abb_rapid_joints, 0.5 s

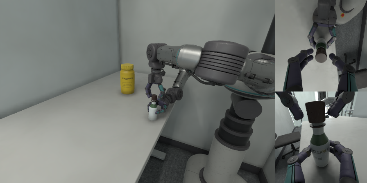R joints 85 -15 53 66 -61 28 76, 356 237 40, 31 94 -14, 95 -32 0, 26, tips 0 -20 96, 8 17 97, -8 17 96. L joints 115 53 69 97 104 88 -155, 355 236 105, 0 0 -100, -96 28 0, 31, tips 0 22 96, 8 -20 97, -8 -20 97. Torso joints 188. Camera 206 709 336, 39 -83 -39, -90 -43 2
T_ROB_R: MoveAbsJ [85.3,-15.2,52.8,66.4,-61.3,27.7,75.8], vmax, fine, tool0;
T_ROB_R: g_MoveTo 26.1;
T_ROB_R: Set_thumb [0.0,-20.2,95.6];
T_ROB_R: Set_index [7.6,17.0,96.5];
T_ROB_R: Set_middle [-7.6,17.3,96.2];
T_ROB_L: MoveAbsJ [114.7,53.3,69.3,97.3,104.1,87.8,-154.9], vmax, fine, tool0;
T_ROB_L: g_MoveTo 30.9;
T_ROB_L: Set_thumb [0.0,21.9,96.2];
T_ROB_L: Set_index [7.6,-20.5,96.9];
T_ROB_L: Set_middle [-7.6,-20.2,97.0];
Set_torso [187.8];

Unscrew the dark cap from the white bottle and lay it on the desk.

T_ROB_R: MoveAbsJ [85.2,-15.2,52.8,66.3,-61.4,27.7,75.8], vmax, fine, tool0;
T_ROB_R: g_MoveTo 11.2;
T_ROB_R: Set_thumb [0.0,13.2,76.4];
T_ROB_R: Set_index [7.6,-10.1,81.8];
T_ROB_R: Set_middle [-7.6,-10.3,81.8];
T_ROB_L: g_MoveTo 2.4;
T_ROB_L: Set_thumb [0.0,12.5,96.2];
T_ROB_L: Set_index [7.6,-11.2,96.9];
T_ROB_L: Set_middle [-7.6,-9.4,97.1];
